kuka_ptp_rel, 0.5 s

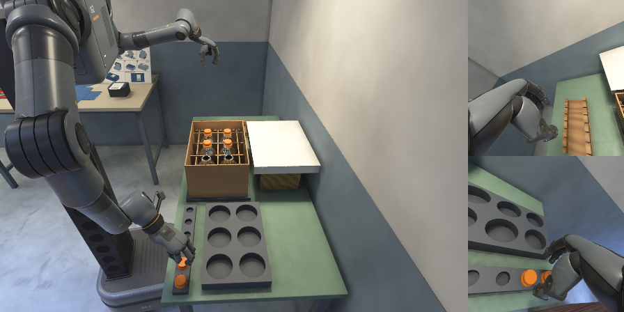R joints 14 68 -102 92 -28 -54 159, 260 -390 100, 0 1 -100, 79 -62 -1, 56, tips 17 11 124, 27 83 125, 6 83 125, -13 40 66. L joints -11 50 0 129 23 -80 50, 478 400 453, 1 0 -100, -90 -43 -1, 44, tips 17 -16 124, 26 -77 124, 6 -77 125, -13 -40 66. Torso joints 913. Base. Camera 333 -850 832, 17 77 -61, 98 -21 1

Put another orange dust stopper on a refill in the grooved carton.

R: PTP_REL {A1 -0.27, A2 -0.27, A3 0.05, A4 -0.95, A5 0.10, A6 0.32, A7 0.17}
R: GRIP(56.1)
L: PTP_REL {A1 0.00, A2 0.00, A3 -0.04, A4 0.12, A5 -0.07, A6 -0.09, A7 0.07}
L: GRIP(44.7)
